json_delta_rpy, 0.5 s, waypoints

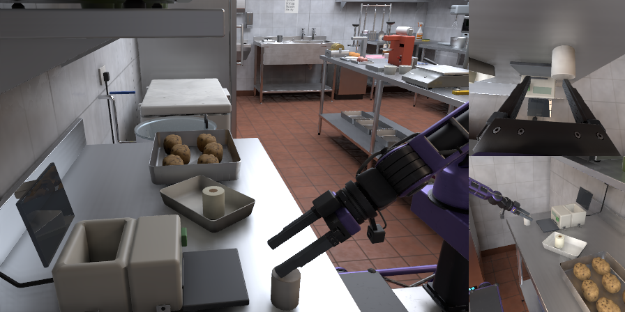R 571 269 70, 79 -4 -61, 6 100 1, 67. Camera 716 796 459, -12 -93 -36, -99 13 0

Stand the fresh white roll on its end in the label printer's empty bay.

{"arm": {"position": {"x": -0.4, "y": -1.0, "z": -4.7}, "rotation": {"roll": -0.6, "pitch": 0.6, "yaw": 0.0}, "grip": 0.48}}
